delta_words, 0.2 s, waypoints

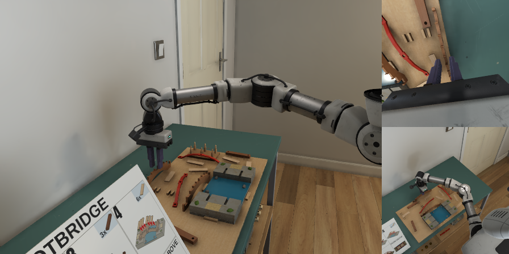R -129 458 882, 0 100 0, -92 1 38, 19. Base. Camera 529, -1 35 94, 100 3 0

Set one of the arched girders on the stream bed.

R down 17 tipaway 1 ccw 1 B500500500
